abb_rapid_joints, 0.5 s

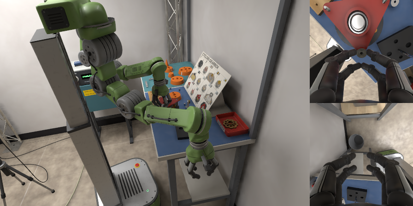R joints 64 -18 76 48 138 130 -96, 286 -576 131, 10 -2 -99, -97 24 -10, 25, tips 18 -20 146, 18 21 147, -18 21 147, -18 -20 147. L joints -50 -23 75 55 129 136 -54, 335 -105 120, 0 0 -100, 61 -79 0, 20, tips 19 18 147, 18 -18 146, -18 -7 143, -18 6 143. Torso joints 780. Base. Camera 9 -951 759, 27 79 -56, 92 -38 -11
T_ROB_R: MoveAbsJ [64.2,-17.8,76.2,48.3,137.9,129.9,-96.0], vmax, fine, tool0;
T_ROB_R: g_MoveTo 25.0;
T_ROB_R: Set_thumb [18.3,-20.3,146.4];
T_ROB_R: Set_index [18.4,20.7,146.6];
T_ROB_R: Set_middle [-18.4,20.6,146.6];
T_ROB_R: Set_ring [-18.4,-20.4,146.7];
T_ROB_L: MoveAbsJ [-49.8,-22.7,74.7,55.3,128.8,136.3,-53.8], vmax, fine, tool0;
T_ROB_L: g_MoveTo 20.0;
T_ROB_L: Set_thumb [18.9,18.0,146.5];
T_ROB_L: Set_index [18.4,-18.0,146.3];
T_ROB_L: Set_middle [-18.4,-6.6,142.8];
T_ROB_L: Set_ring [-18.4,6.2,142.9];
Set_torso [779.8];
Set_base [0.0,0.0,0.0];

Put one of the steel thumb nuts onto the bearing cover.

T_ROB_R: MoveAbsJ [64.2,-17.7,76.8,48.1,137.5,130.5,-96.3], vmax, fine, tool0;
T_ROB_R: Set_index [18.4,20.6,146.6];
T_ROB_R: Set_ring [-18.4,-20.4,146.5];
T_ROB_L: MoveAbsJ [-47.9,-30.1,84.9,49.8,132.0,131.9,-118.6], vmax, fine, tool0;
T_ROB_L: g_MoveTo 5.2;
T_ROB_L: Set_thumb [18.7,7.1,142.6];
T_ROB_L: Set_index [18.4,-2.8,140.9];
T_ROB_L: Set_middle [-18.4,-2.6,140.5];
T_ROB_L: Set_ring [-18.4,2.1,140.5];
Set_torso [776.2];
